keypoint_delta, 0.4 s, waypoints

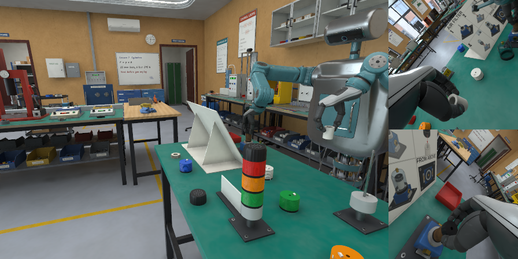R 281 279 1053, 0 100 0, -21 0 98, 29, tips 15 25 124, 23 69 125, 6 69 124. L 449 173 680, 0 100 0, 100 0 -4, 22, tips 15 -28 124, 21 -63 125, 4 -67 125. Base. Camera 398, 0 25 97, 100 2 0

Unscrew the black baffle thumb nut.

R499500501520499534478499466t501515496i499493499m500494498 L500500501485499499515499498t500492498i500504499m501505498 B500500500
